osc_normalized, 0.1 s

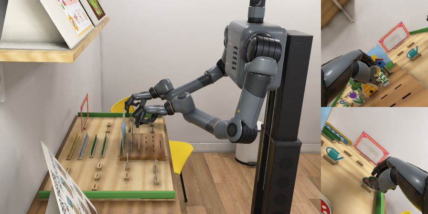R 548 -371 58, 41 4 -91, 91 9 41, 21, tips 17 36 124, 26 73 125, 6 73 125, -12 33 67. L 493 -66 101, 48 -1 -88, -88 6 -48, 0, tips 22 -58 113, 25 -69 125, 6 -65 128, -12 -33 68. Base. Camera 486 1488 704, -4 -95 -31, -100 4 3

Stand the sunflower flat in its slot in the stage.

[0.000, 0.000, -0.016, 0.000, 0.000, 0.000, 0.58, 0.000, 0.000, 0.000, 0.000, 0.000, 0.000, 0.000, 0.000, 0.000, 0.000, 0.000, 0.000, -0.001, -0.005, -0.006, 0.000, 0.000, 0.000, 1.00, 0.000, 0.000, 0.000, 0.000, 0.000, 0.000, 0.000, 0.000, 0.000, 0.000, 0.000, 0.000, 0.000, 0.000, 0.000]
